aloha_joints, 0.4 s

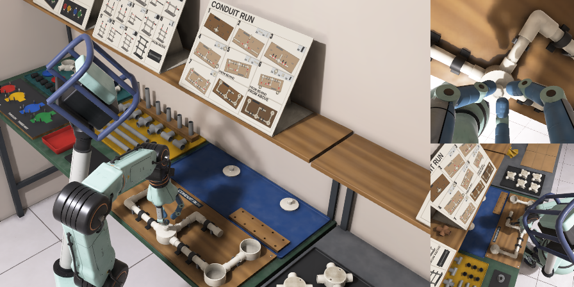R joints -44 -30 130 -17 66 115, 228 130 88, 12 -1 -99, 41 -91 6, 16, tips 0 -17 144, 13 7 143, -14 8 144. Torso joints 17. Base. Camera -88 -1115 1294, 29 76 -58, 93 -36 0
[-0.773, -0.528, 2.270, -0.288, 1.156, 2.004, 0.11, 0.000, -0.017, 0.144, 0.013, 0.007, 0.143, -0.014, 0.008, 0.144, 0.017, 0.000, 0.000, 0.000]

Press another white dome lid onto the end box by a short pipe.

[-0.750, -0.331, 2.122, -0.318, 1.033, 1.900, 0.20, 0.000, -0.022, 0.147, 0.019, 0.011, 0.147, -0.019, 0.011, 0.147, 0.017, 0.000, 0.000, 0.000]
